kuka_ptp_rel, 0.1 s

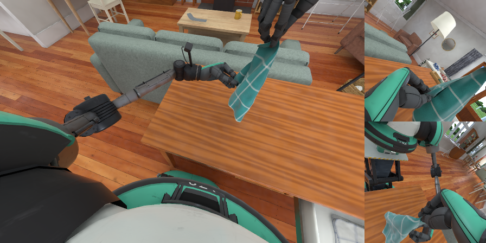R joints 92 32 -56 79 118 -108 -65, 470 -102 1114, 0 1 -100, -56 83 1, 0, tips 13 45 124, 23 47 125, 5 48 126, -12 47 122, -27 49 109. L joints 51 25 -54 73 137 -49 -3, 513 -71 946, -53 -85 -5, -85 53 0, 0, tips 14 -40 126, 21 -51 126, 4 -51 126, -13 -47 121, -27 -49 110. Torso joints 243. Base. Head 15 54. Camera 123 19 1276, 46 15 -87, 26 -97 -3

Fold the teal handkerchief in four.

R: PTP_REL {A1 -0.39, A2 1.28, A3 0.29, A4 1.45, A5 -0.54, A6 1.50, A7 2.48}
L: PTP_REL {A1 0.62, A2 1.30, A3 -0.50, A4 1.40, A5 -1.27, A6 0.71, A7 0.72}
